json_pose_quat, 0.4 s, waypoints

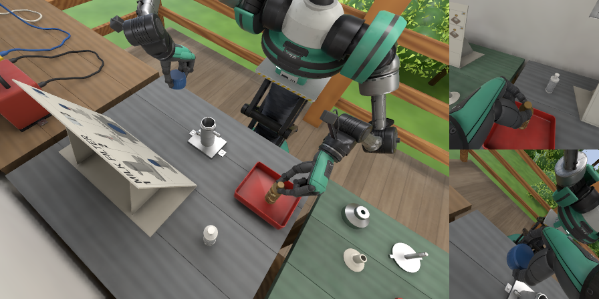R 445 -231 1036, 0 1 -100, -99 -14 0, 47, tips 15 15 124, 24 77 125, 6 76 125, -10 43 56, -22 42 51. L 528 203 977, 40 -57 -72, -82 -58 0, 1, tips 15 -35 124, 17 -58 125, 7 -45 63, -10 -43 56, -22 -42 51. Base. Camera 825 174 1480, -49 -26 -83, -58 81 9
{"right": {"position": [0.445, -0.231, 1.036], "rotation": [0.001, -0.754, 0.657, 0.004], "gripper": 0.047, "thumb": [0.015, 0.015, 0.124], "index": [0.024, 0.077, 0.125], "middle": [0.006, 0.076, 0.125], "ring": [-0.010, 0.043, 0.056], "little": [-0.022, 0.042, 0.051]}, "left": {"position": [0.528, 0.203, 0.977], "rotation": [0.172, 0.823, -0.427, 0.332], "gripper": 0.001, "thumb": [0.015, -0.035, 0.124], "index": [0.017, -0.058, 0.125], "middle": [0.007, -0.045, 0.063], "ring": [-0.010, -0.043, 0.056], "little": [-0.022, -0.042, 0.051]}, "base": [0.000, 0.000, 0.000]}

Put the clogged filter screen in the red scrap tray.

{"right": {"position": [0.445, -0.231, 1.037], "gripper": 0.032, "thumb": [0.017, 0.043, 0.118], "index": [0.022, 0.063, 0.122], "middle": [0.006, 0.063, 0.121], "ring": [-0.010, 0.042, 0.056], "little": [-0.021, 0.041, 0.051]}, "left": {"position": [0.528, 0.203, 0.953], "rotation": [0.170, 0.827, -0.421, 0.331], "gripper": 0.000, "thumb": [0.015, -0.036, 0.124], "index": [0.017, -0.057, 0.125], "ring": [-0.011, -0.042, 0.056], "little": [-0.021, -0.041, 0.052]}}
